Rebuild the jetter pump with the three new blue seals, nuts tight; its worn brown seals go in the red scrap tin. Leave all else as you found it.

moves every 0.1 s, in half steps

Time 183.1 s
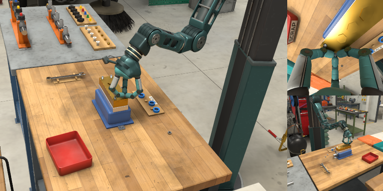C534 R497674504496599490582509556008t500489635i512507635m490506636e560637563

Rt500507495i491495493m510493491
Rt500503498i496498498m504497497
R495502503500504500500t500499500i501500500m499500500
R496502502500526500500t500498500i501501500
R497504503500552500500t500497500i502501500m498501500
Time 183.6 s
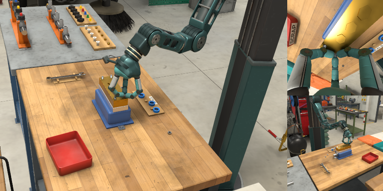C534 R497674504495599490587509549010t500488635i512507635m489506636e560637563

R499504502500582500500
R498502499502604501500i499500500
R498500496500616503500
R498500496500618503500
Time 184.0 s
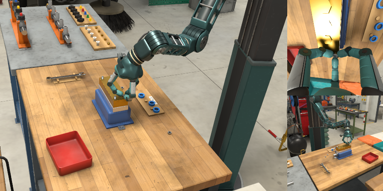C534 R497675505490599496597509479013t500486635i513507635m487507636e559633554

R497500497500618500500
R498498499500616500500t500499500i501500500m499500500
R498496499502598501500
R498498499500578500500
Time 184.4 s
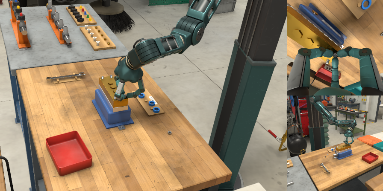C534 R496675505490599505550510414014t500485635i513508635m487507636e551618539

R498500499498568499500
R499500502501554498500
R500498503501530498500
Rt500499501i500500501
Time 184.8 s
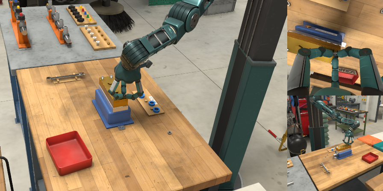C534 R496674504493599509513510401014t500485635i513508635m487508636e543604533

Rm499501501
hold
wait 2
R499504502
hold
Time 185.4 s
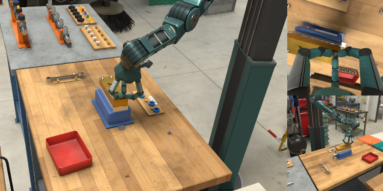C534 R496674505493599509513510401015t500484636i514508636m487508636e543605533

hold
Rt500502500i499499500m500500501
R500502503500494500500t500505500i496498500m503498501
R499502502500470500500
R502502501500444500500t500504500i500500501m504498500
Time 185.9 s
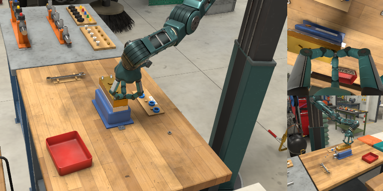C534 R496674505492599508523509403010t500487636i512507637m489507637e545609535

R502502501500420500500t500499500m505497500
R502504501500400500500t500502499i496498498m503498498
R502504501500388500500t500503498i494497496m505497496
R500504503502384501500t500504498m504498496
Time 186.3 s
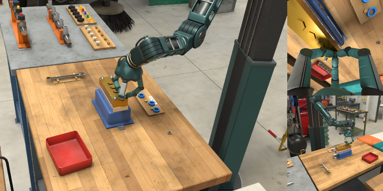C534 R497674504490599500580509440009t500487636i512507637m490506637e556627546

R499504504502382501500i494496496m505497496
R499502504500380500500i493496495
R499502504500382500500t500504498m507496495
R499504504499386502500t500505497i492495494m508496494
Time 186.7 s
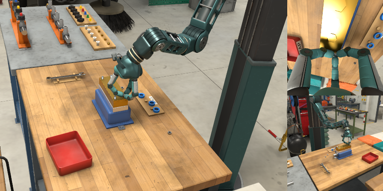C534 R497674504493600493597508524008t500488636i512507637m490506637e560636560

R497502503497420503500
R497502503499464502500t500506497i491495494m509495493
hold
Rt500506496i490494492m511494491
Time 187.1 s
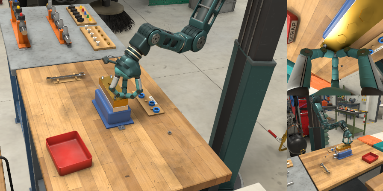C534 R497674504495599490582509557008t500488636i511507637m490506637e560638564

Ri491494493m510494492
Rt500503499i496497497m505497497
R497504503500504500500t500499500i501500500m500500501
R497504503500524500500m499501500
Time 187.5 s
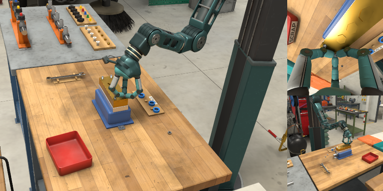C534 R497674505495599490584510554009t500488635i511507637m489506637e560638564

R499504502501550498500t500498500i502501500m498501500
R500504500501578498500t500497500i503502500m498501499
R500504500501604498500i502501500
R498500499501616498500t500498500
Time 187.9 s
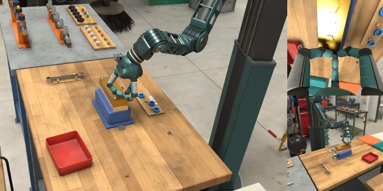C534 R497675505492600495599508493015t500485635i514508636m486508637e560636558

R498498496503618500500
R498498496503618500500
R497498497500618500500m499500500
R498498499500606500500t500500501
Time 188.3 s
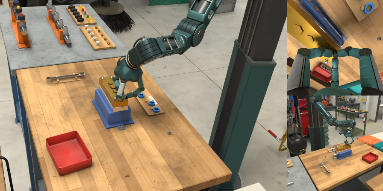C534 R496675505491600503558508419016t500484635i514508637m486508637e553623543

R499500502500590500500
R500500500498580499500
R500500500500556497500
R499500502501524498500
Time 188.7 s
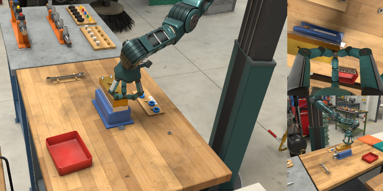C534 R497674504495600507512507401016t500484636i514508636m486508636e543606534

hold
hold
R498502506500498500500t500504500i497498500m503498500
R499502507500492500500t500505500i496498500m504498500
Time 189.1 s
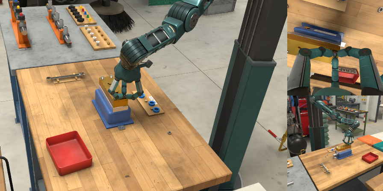C534 R496674505494600507513508401012t500486636i513507637m487507636e542605533

R499502504498468499500t500505500i496497500m504498500
R500504503498440499500t500502500i500500499m504498500
R502504501500412500500t500499500i500500499m504498500
R502504501500392500500t500503497i494497496m504497497
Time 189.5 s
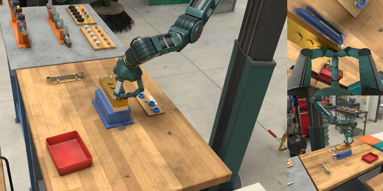C534 R496674505493600503559506419009t500488637i513507637m490506637e550618540

R502504504500382500500
R501504506502378501500t500504498
R501504506500378503500m505497496
R501504506499378502500i494496496m506497495
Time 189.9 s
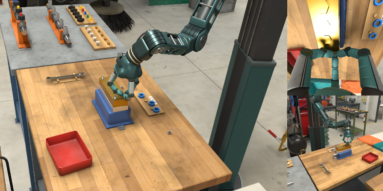C534 R497674504494600496600506496008t500488636i512507636m489506637e558633554

R499504507500380500500t500504498i493496496
R498504506500388503500
R498504506499430504500m507496495
R499504504497474503500
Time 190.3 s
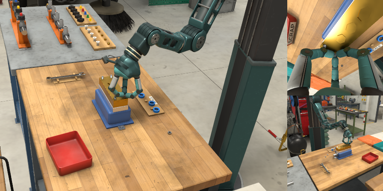C534 R497674505496600492583507556008t500489636i511506637m489506636e559637562

Rt500505497i493496495m508495493
R497504503500498500500
Rt500506497i492495494m510494492
hold
Rt500505497i493496495m508495494
Rt500502499i497499498m503498498
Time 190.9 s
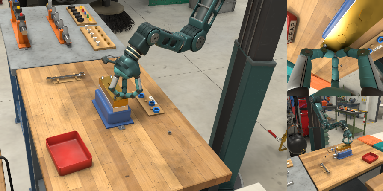C534 R497674504497600492582507557008t500489636i511506636m489506636e559637563

R499504504502506501500t500499500i501500500m499500500
R499504504502532501500t500498500i501501500m499501500
R499506504500560500500t500497500i502501500m498501500
R500504503500588500500t500497500i503502500m498501500
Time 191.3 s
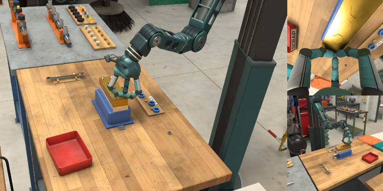C534 R497674505495600493593507536011t500487636i512507636m487507636e560637561

R500502500503608500500
R500500497502618501500t500499500
R498500496502620501500
R497500497500618500500
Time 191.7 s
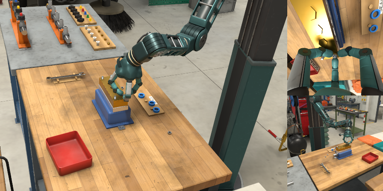C534 R497675505492600499588507453015t500485636i514508636m486508636e556629549

R497498497500614500500
R500498500502602501500
R500500500502590501500
R500500500500574500500
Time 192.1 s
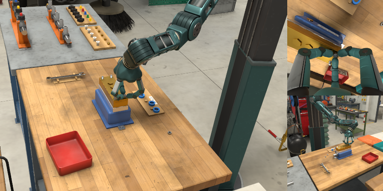C534 R496675505493600506530507405015t500485636i514508636m486508636e546612537

R500500503500544500500t500499501
hold
hold
hold
